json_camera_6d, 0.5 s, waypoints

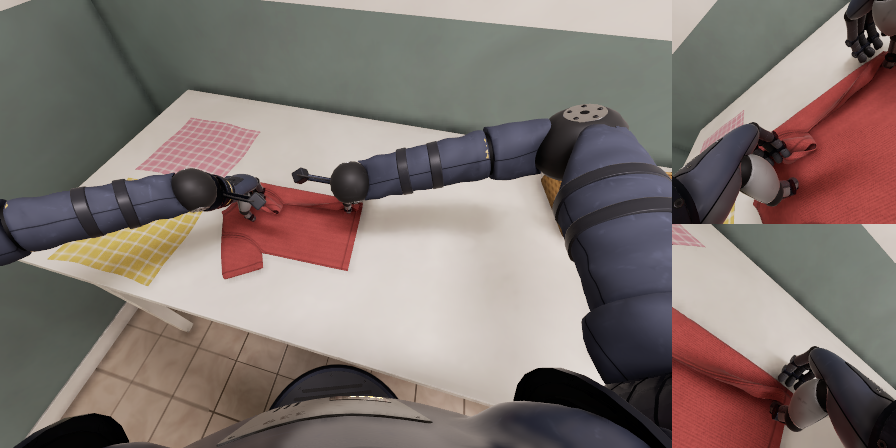R 37 -57 686, 1 53 85, 23 -83 51, 30, tips 15 24 124, 21 69 125, 4 69 125, -12 69 121, -28 71 109. L -201 -37 671, 1 53 85, -22 83 -52, 30, tips 15 -24 125, 21 -69 125, 4 -69 125, -13 -69 122, -28 -71 109. Base. Head -5 55. Camera 558, 0 -57 -82
{"right": {"position": [0.037, -0.057, 0.686], "rotation": [-0.974, -0.186, 0.128, 0.225, -0.828, 0.514], "gripper": 0.030, "thumb": [0.015, 0.024, 0.124], "index": [0.021, 0.069, 0.125], "middle": [0.004, 0.069, 0.125], "ring": [-0.012, 0.069, 0.121], "little": [-0.028, 0.071, 0.109]}, "left": {"position": [-0.201, -0.037, 0.671], "rotation": [0.975, 0.181, -0.126, -0.220, 0.828, -0.515], "gripper": 0.030, "thumb": [0.015, -0.024, 0.125], "index": [0.021, -0.069, 0.125], "middle": [0.004, -0.069, 0.125], "ring": [-0.013, -0.069, 0.122], "little": [-0.028, -0.071, 0.109]}, "base": [0.000, 0.000, 0.000], "head": [-0.086, 0.959]}

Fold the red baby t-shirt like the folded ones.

{"right": {"position": [0.034, -0.063, 0.686], "rotation": [-0.974, -0.188, 0.125, 0.222, -0.688, 0.691], "gripper": 0.030, "thumb": [0.015, 0.024, 0.124], "index": [0.021, 0.070, 0.125], "middle": [0.004, 0.070, 0.126], "ring": [-0.012, 0.070, 0.121], "little": [-0.028, 0.071, 0.109]}, "left": {"position": [-0.198, -0.046, 0.673], "rotation": [0.975, 0.185, -0.126, -0.219, 0.686, -0.694], "gripper": 0.030, "thumb": [0.015, -0.024, 0.125], "index": [0.021, -0.070, 0.125], "middle": [0.004, -0.069, 0.125], "ring": [-0.013, -0.069, 0.122], "little": [-0.027, -0.072, 0.109]}, "base": [0.000, 0.000, 0.000], "head": [-0.088, 0.959]}
